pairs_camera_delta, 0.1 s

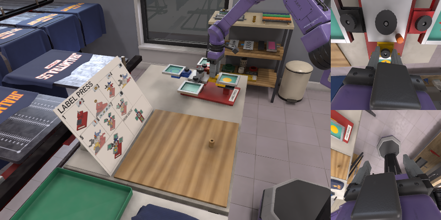R 627 -400 1022, 4 81 59, 93 -24 27, 94. L 244 -185 1214, 4 81 59, 56 -50 66, 35. Base. Camera 693, -4 -81 -59

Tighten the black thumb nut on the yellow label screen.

R: position x=+0 y=+0 z=+0 | L: position x=+0 y=+0 z=+0 rotation rx=-1.4 ry=-29.5 rz=-21.5 | base forward=+0 left=+0 turn_left=+0.0
